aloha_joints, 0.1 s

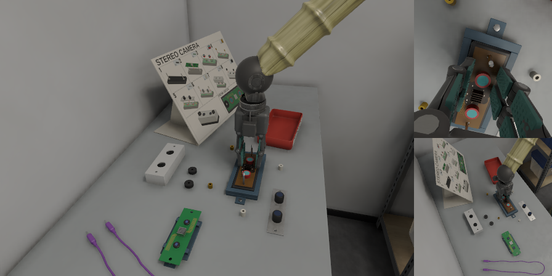R joints 136 10 18 96 -26 -47 106, 793 -151 45, 0 0 -100, -99 -17 0, 35. Torso joints 487. Camera 609 433 498, 40 -74 -54, -89 -45 -5
[2.379, 0.168, 0.309, 1.668, -0.462, -0.812, 1.847, 0.31, 0.487]

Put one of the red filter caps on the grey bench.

[2.380, 0.168, 0.309, 1.667, -0.462, -0.813, 1.846, 0.14, 0.487]
